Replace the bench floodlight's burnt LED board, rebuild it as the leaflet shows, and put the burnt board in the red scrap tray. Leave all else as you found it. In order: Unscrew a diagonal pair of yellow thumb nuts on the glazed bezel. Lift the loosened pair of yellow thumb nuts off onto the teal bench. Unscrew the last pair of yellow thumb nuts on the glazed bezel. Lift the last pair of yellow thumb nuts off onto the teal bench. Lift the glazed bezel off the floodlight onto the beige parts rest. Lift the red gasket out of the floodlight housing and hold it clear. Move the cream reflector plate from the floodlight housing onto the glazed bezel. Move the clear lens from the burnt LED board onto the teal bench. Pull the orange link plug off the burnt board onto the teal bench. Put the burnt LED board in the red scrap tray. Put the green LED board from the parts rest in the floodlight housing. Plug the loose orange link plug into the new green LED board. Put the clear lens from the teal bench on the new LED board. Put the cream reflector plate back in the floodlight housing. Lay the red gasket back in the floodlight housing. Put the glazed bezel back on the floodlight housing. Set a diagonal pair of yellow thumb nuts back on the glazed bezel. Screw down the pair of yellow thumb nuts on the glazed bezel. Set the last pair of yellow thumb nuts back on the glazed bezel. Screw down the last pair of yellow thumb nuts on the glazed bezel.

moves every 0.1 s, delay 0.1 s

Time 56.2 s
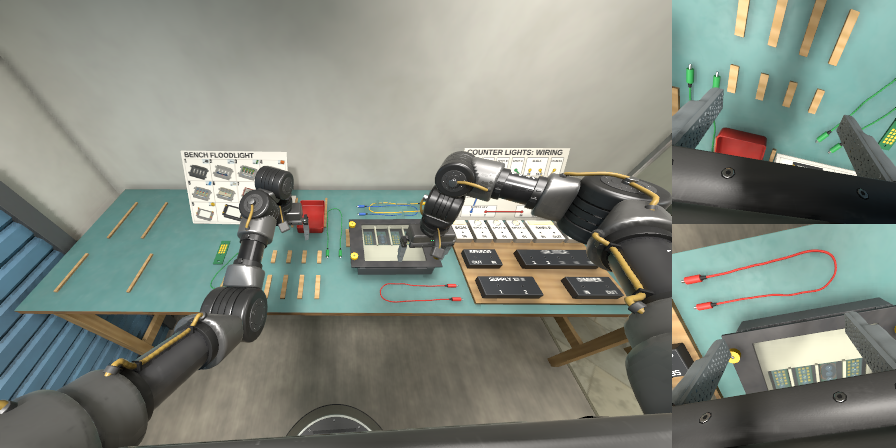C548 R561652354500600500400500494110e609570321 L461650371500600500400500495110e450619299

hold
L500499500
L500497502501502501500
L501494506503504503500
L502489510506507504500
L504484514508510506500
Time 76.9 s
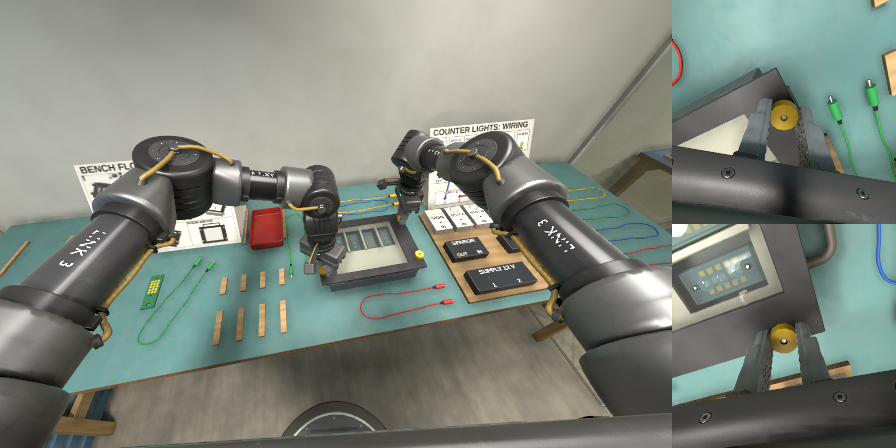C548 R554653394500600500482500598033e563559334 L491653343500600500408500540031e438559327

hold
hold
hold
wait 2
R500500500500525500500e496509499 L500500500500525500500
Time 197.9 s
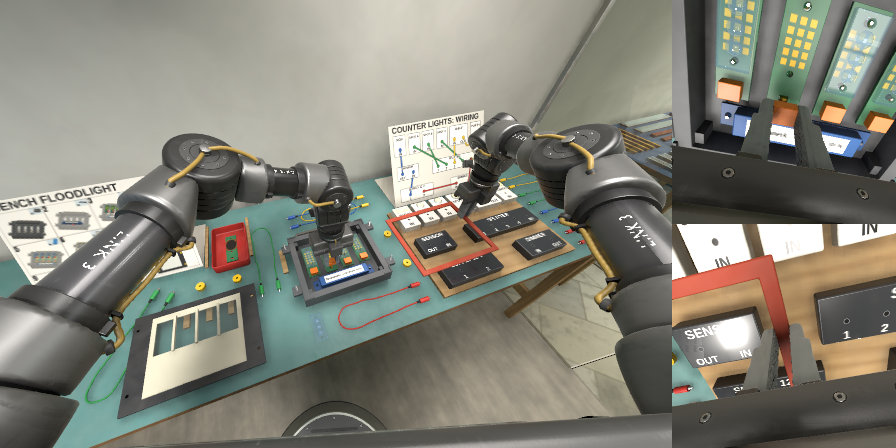C548 R602643390500600500594500535013e592555330 L496655352500600499594501535021e448558326

L500500500500500500500
hold
hold
L499502499
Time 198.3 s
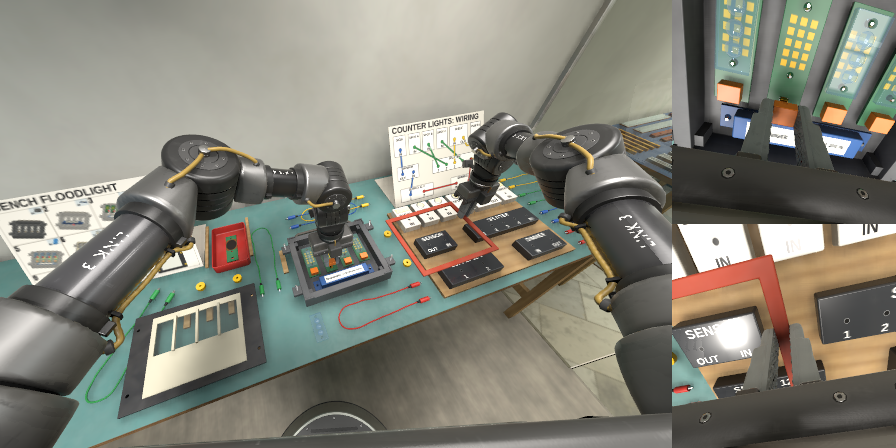C548 R602643390500600500594500535013e592555330 L496655352500600500594500535021e448558326

L499505499
L500507500
L500507500
L500508499
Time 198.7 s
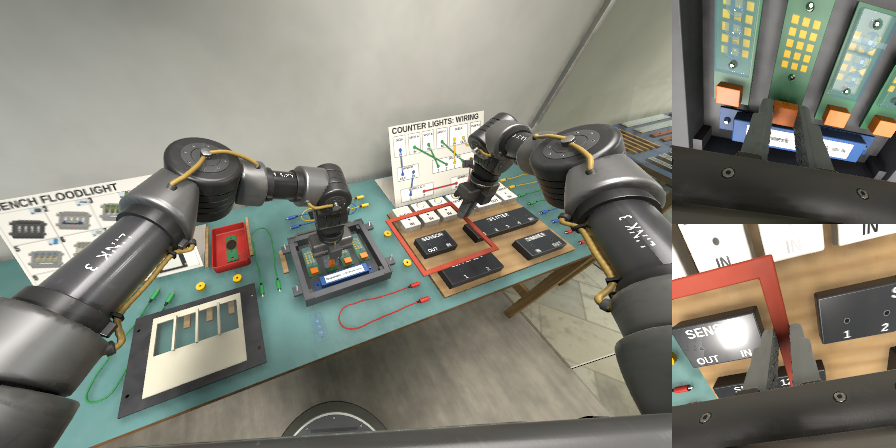C548 R602643390501600500594500535013e592555330 L496657352500600500594500535021e449560326

L500508500
L500507500
L500507499
L500508499
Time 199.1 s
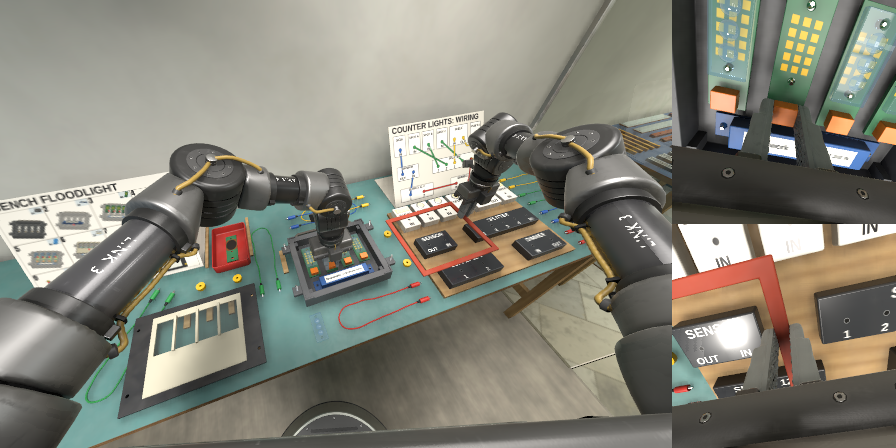C548 R602643390500600500594500535013e592555330 L496660352500600500594500535021e449561326

L500509499
L500508499
hold
hold
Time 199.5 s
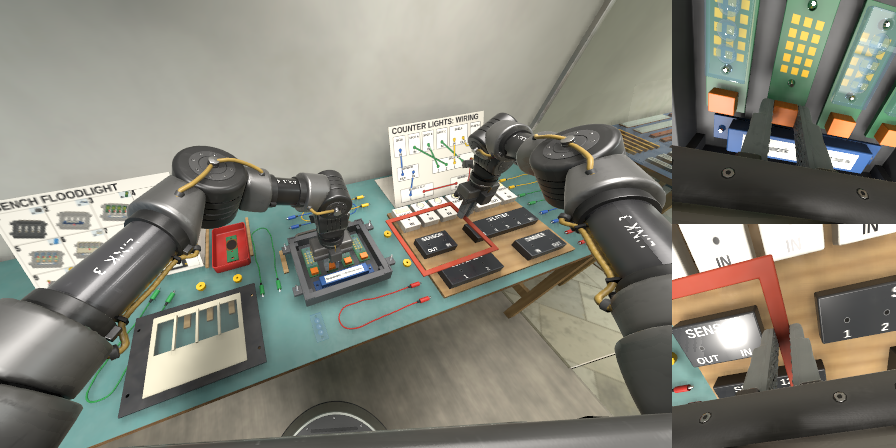C548 R602643390500600500594500535013e592555330 L496661353500600500594500535021e449562326

hold
L500503499
L500499499
hold
L500498499
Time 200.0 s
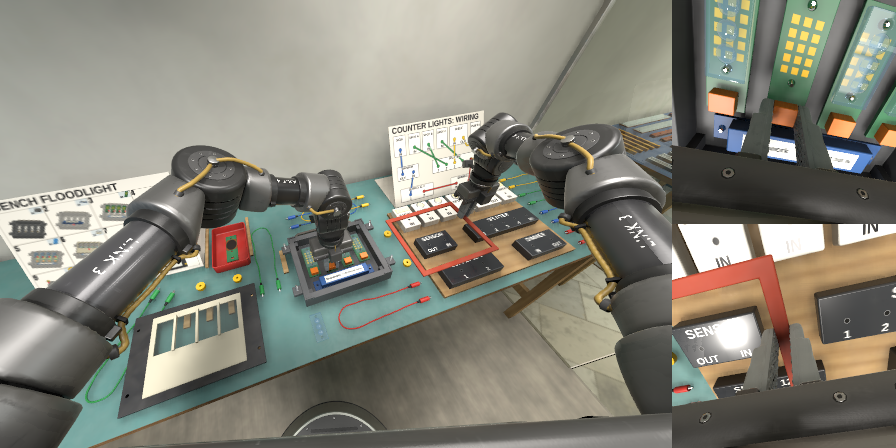C548 R602643390500600500594500535013e592555329 L496660352500600500594500535021e449562325

hold
hold
L500498499500500500514
L500498499500500500512
hold
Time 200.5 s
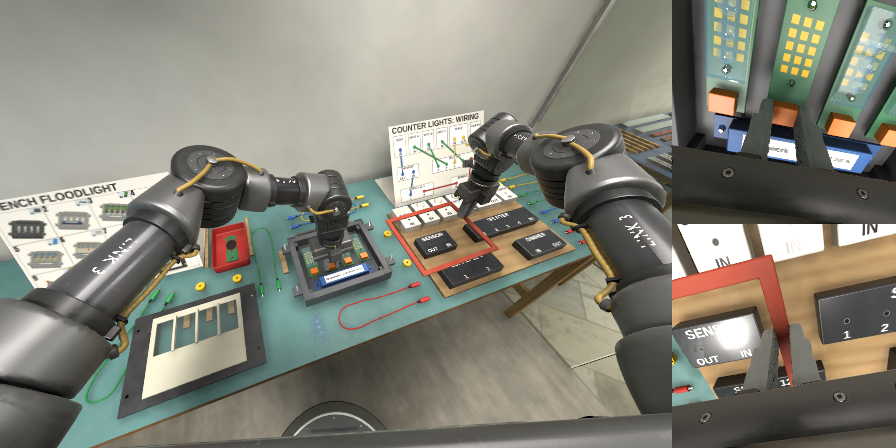C548 R602643390500600500594500535013e592555330 L496660352500600500594500535021e449562325

hold
hold
L499497501
L499491501
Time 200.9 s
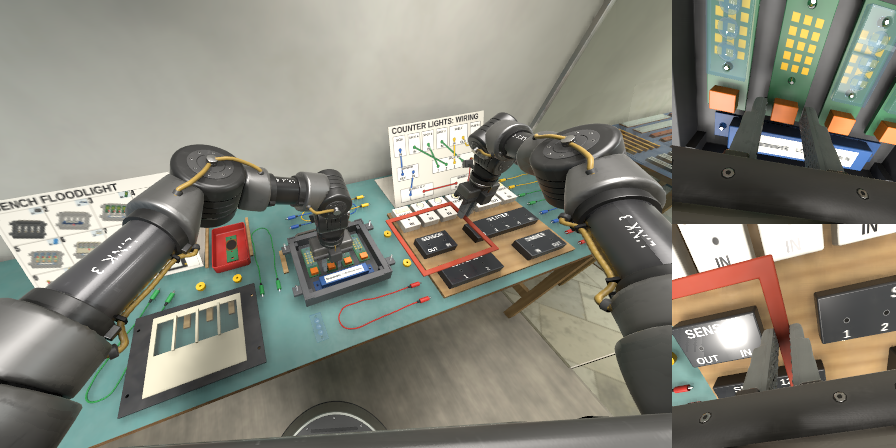C548 R602643390500600500594500535013e592555330 L496660352500600500594500535033e449561326

L500481500e498482501
L500472497e496476503
L498467488
L496468477500500500514
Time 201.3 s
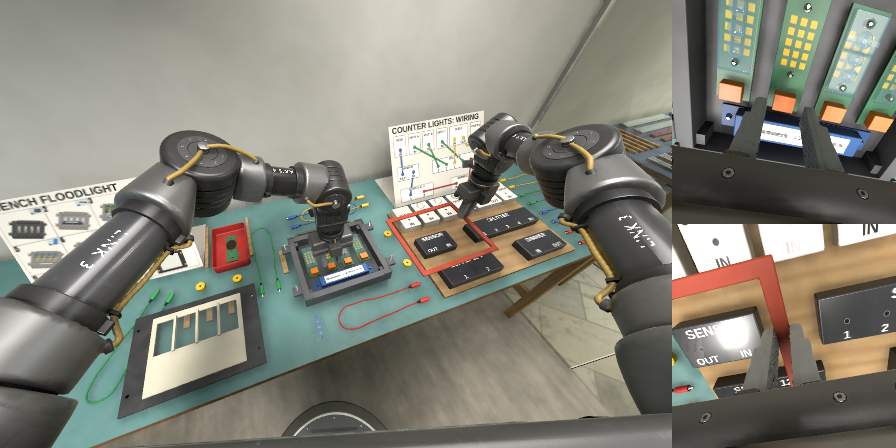C548 R602643390500600500594500535013e592555330 L496652352500600500594500535033e448555326

L493478465
L491490456
L490498451
L491500450
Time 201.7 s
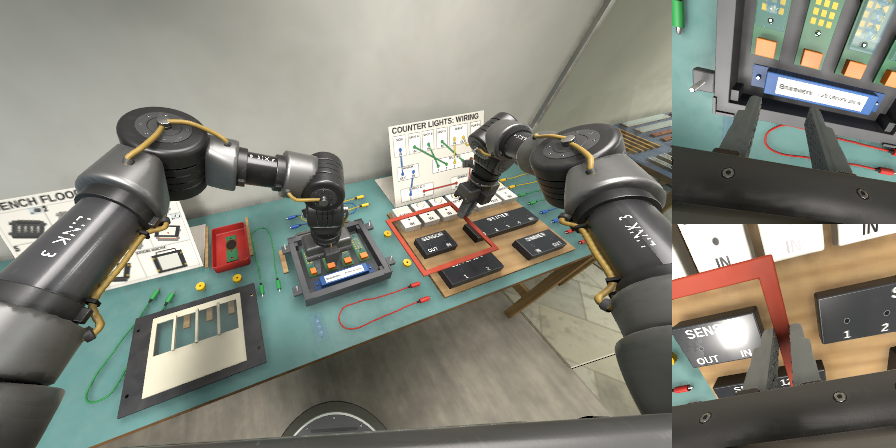C548 R602643390500600500594500535013e592555330 L493643338500600501594500535047e439548327

L491502450
L492506452e500500500
L492517461e507500500
L494527472e507513501
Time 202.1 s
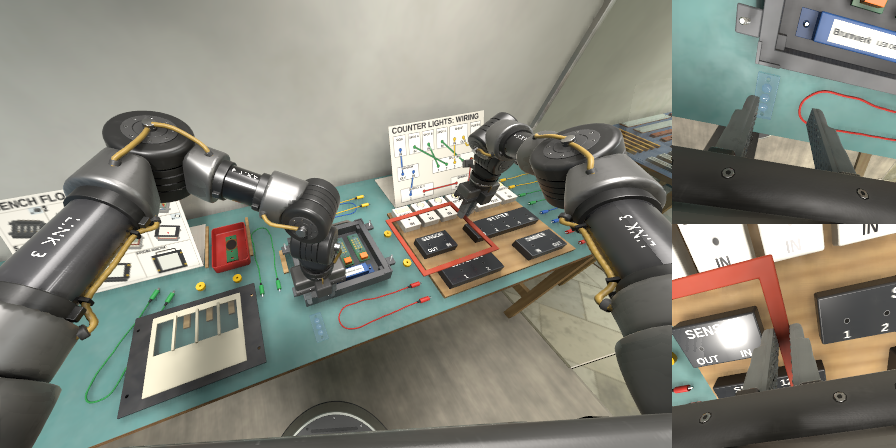C548 R602643390500600500594500535013e592555330 L489643317500600501594499535047e436549327

L498529485e506523500
L499525495e502519500
L499513500e500509500
Le499503500
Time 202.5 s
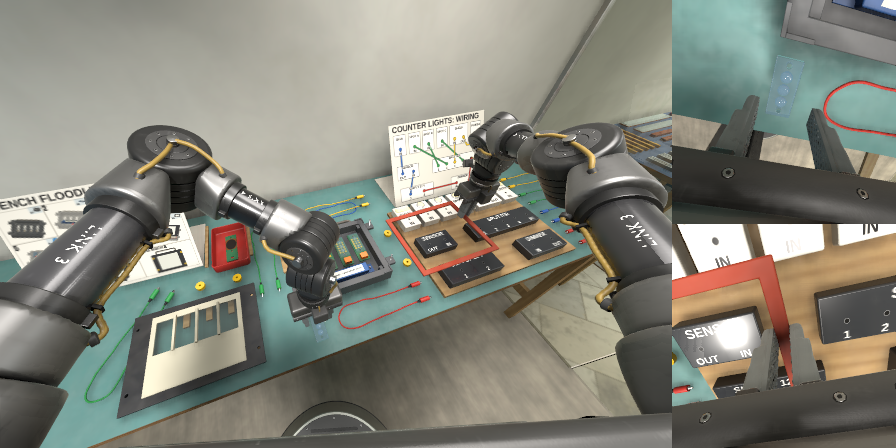C548 R602643390500600500594500535013e592555330 L488655309500600500594500535047e438556327

L500500499
hold
L500502500
L500511500
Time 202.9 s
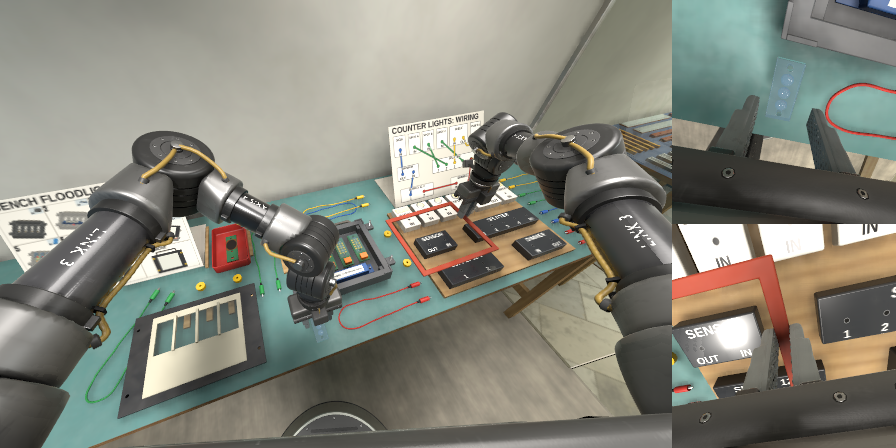C548 R602643390500600500594500535013e592555330 L488656310500600500594500535047e438557327

L500521500
L500524500
L500521500
L500515499
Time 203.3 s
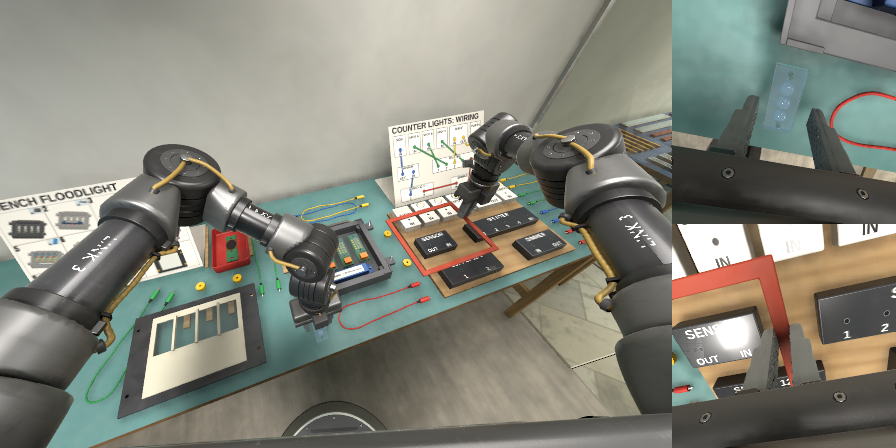C548 R602643390500600500594500535013e592555330 L488663310500600500594500535047e439563326

L499509500
L500504500
L500501500
hold
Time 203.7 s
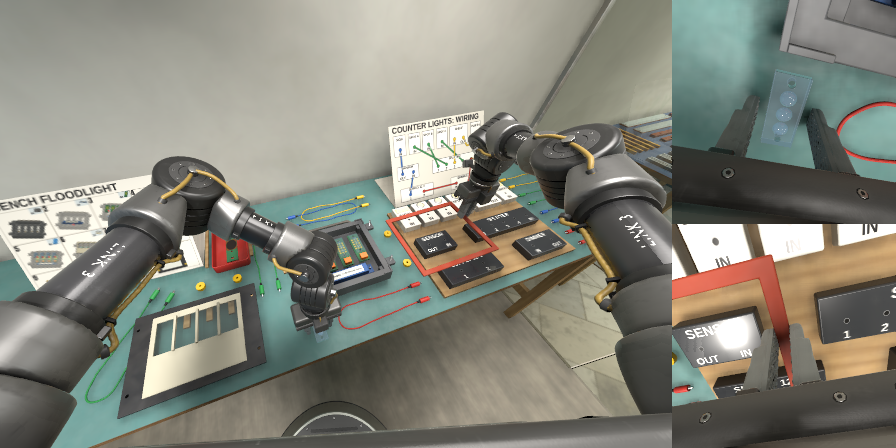C548 R602643390500600500594500535013e592555330 L488668310500600500594500535047e439567326

L500500499500500500479
hold
hold
hold
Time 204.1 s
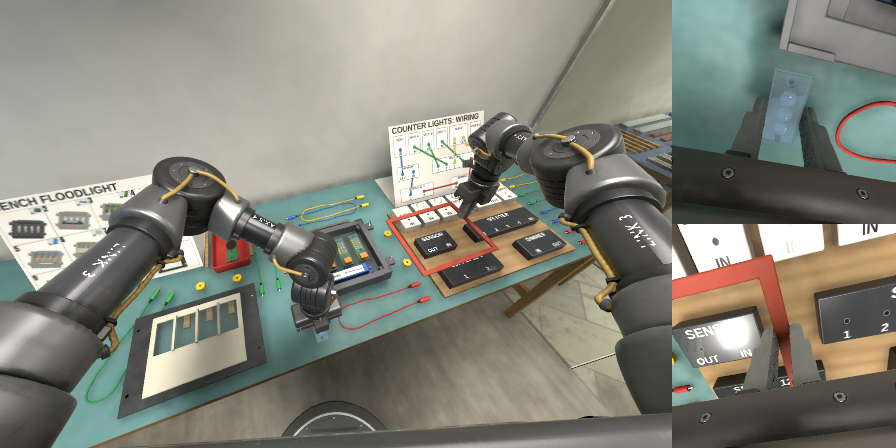C548 R602643390500600500594500535013e592555330 L488668309500600500594500535031e439567326

hold
L500500500500500500494
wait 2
L500497500
L500492500
L499480500
L499468500
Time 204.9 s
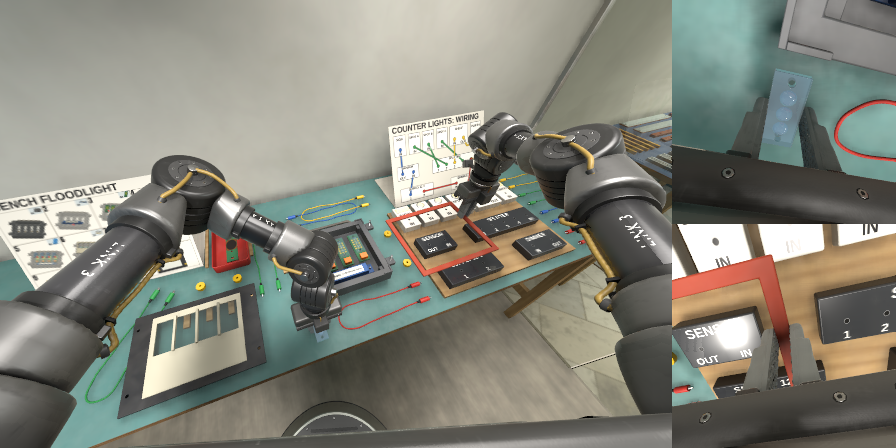C548 R602643390500600500594500535013e592555330 L488666309500600500594500535031e438564326

L500457503
Re500499500 L500452510e495458501
L501461526e493462500
L503475541
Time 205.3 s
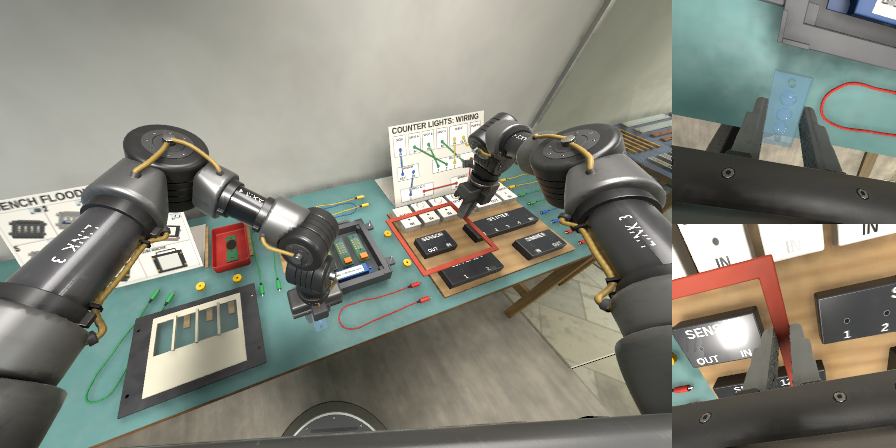C548 R602643390500600500594500535013e592555330 L488647313500600501594500535031e436548327

L503489550
L503496555
L503499557
L503500555
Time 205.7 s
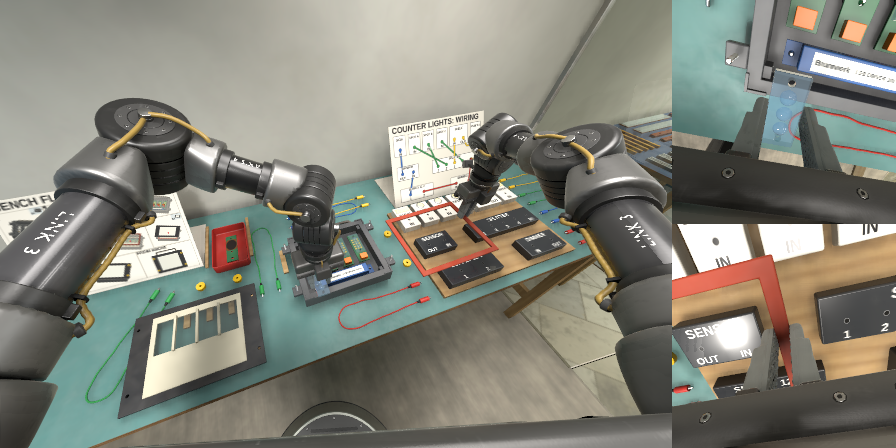C548 R602643390501600500594500535013e592555330 L489643332500600499594501535031e436545326

L503501554
L503504553
L502515546
L502527535
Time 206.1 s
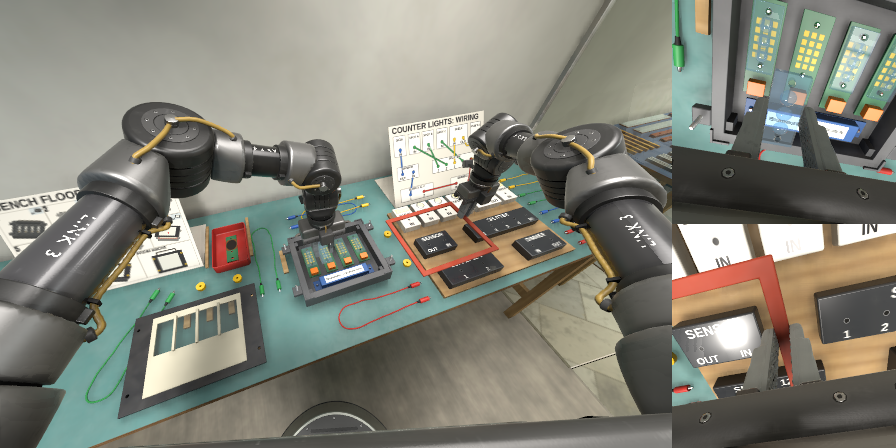C548 R602643390501600500594500535013e592555330 L490644358500600499594500535031e447550326

L501531520
L500527506
L500516500
hold
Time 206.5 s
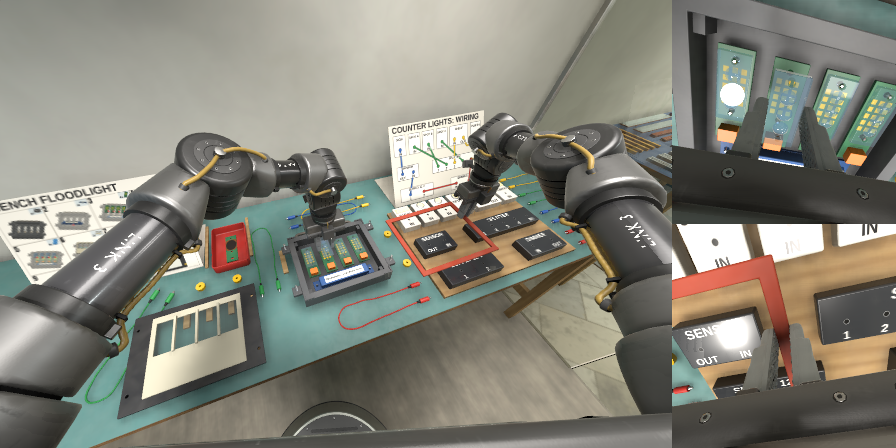C548 R602643390500600500594500535013e592555329 L491655365500600500594500535031e452558325

hold
hold
L500503499
L500505499
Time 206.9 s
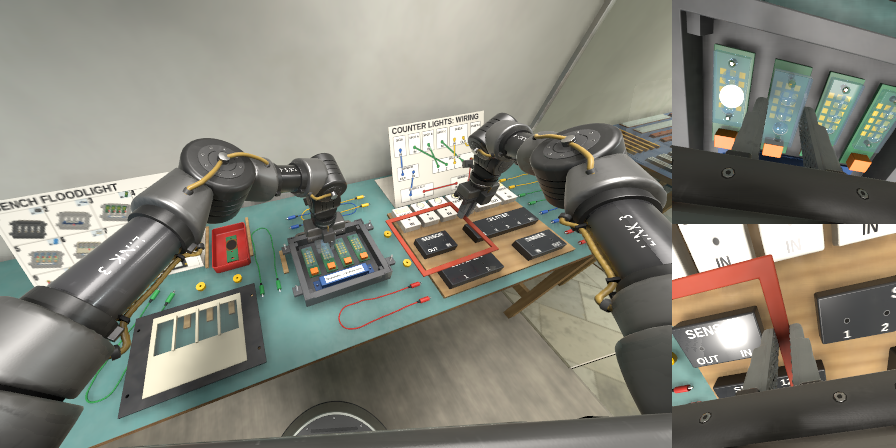C548 R602643390500600500594500535013e592555330 L491656366500600500594500535031e453559325

L500506500
L500507500
L500508499
L500507500
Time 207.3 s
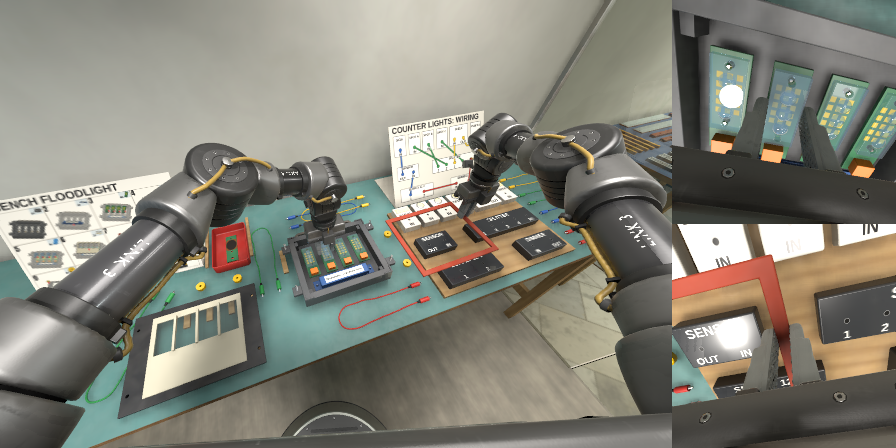C548 R602643390500600500594500535013e592555330 L491659365500600500594500535031e454562324

hold
hold
hold
L500500499500500500514
L500500499500500500510
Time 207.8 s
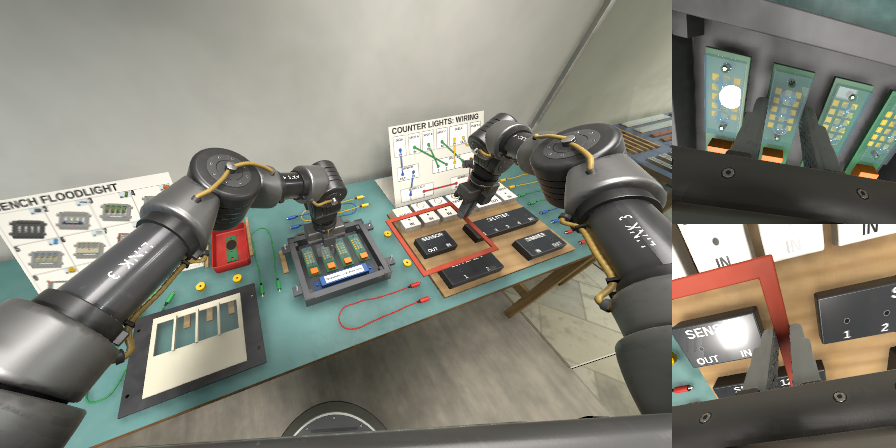C548 R602643390500600500594500535013e592555330 L491661366500600500594500535031e454562324

hold
L499500500
L499498500
L500494500
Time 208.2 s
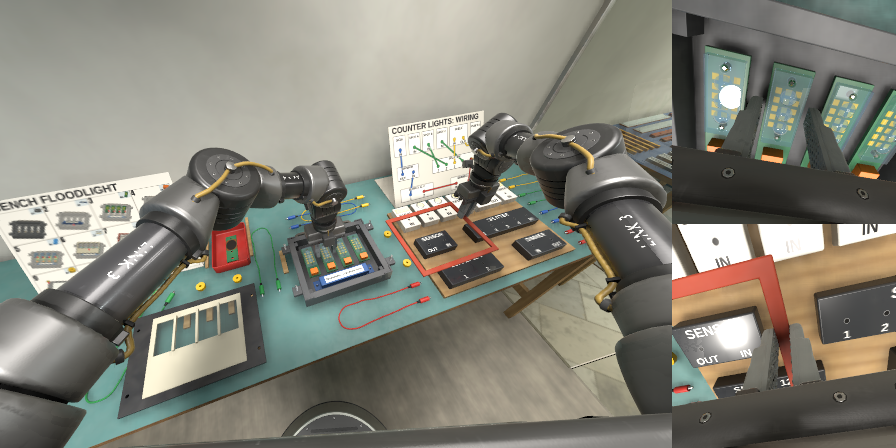C548 R602643390500600500594500535013e592555330 L491661365500600500594500535041e454562324

L500485500
L500474500e495478503
L494466495e484468505
L483464486
